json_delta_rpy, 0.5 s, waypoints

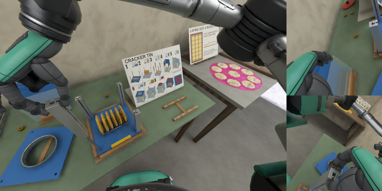R 279 161 366, -10 -1 -99, -38 92 3, 18, tips 15 31 124, 23 64 125, 6 64 125, -10 43 56, -21 39 53. L 456 442 223, 0 0 -100, -86 51 0, 96, tips 15 18 120, 21 -111 121, 4 -112 122, -12 -113 118, -28 -110 98. Base. Head -7 42. Camera 124 -10 544, 67 -9 -74, -12 -99 1

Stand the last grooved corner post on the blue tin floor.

{"right": {"position": {"x": 0.5, "y": -0.2, "z": -8.0}, "grip": 0.04, "thumb": {"thumb_x": 1.6, "thumb_y": 19.4, "thumb_z": -6.8}, "index": {"index_x": -1.7, "index_y": -10.1, "index_z": -3.6}, "middle": {"middle_x": -0.5, "middle_y": -9.6, "middle_z": -3.8}, "ring": {"ring_x": -0.1, "ring_y": 0.2, "ring_z": -0.5}, "little": {"little_x": 0.3, "little_y": 0.7, "little_z": -0.1}}, "left": {"position": {"x": -0.1, "y": -0.1, "z": 0.1}, "thumb": {"thumb_x": -0.3, "thumb_y": 0.1, "thumb_z": 0.0}, "ring": {"ring_x": 0.2, "ring_y": 0.5, "ring_z": 0.4}, "little": {"little_x": -0.3, "little_y": -0.1, "little_z": -0.2}}, "head": {"pan": 0.0, "tilt": -0.1}}
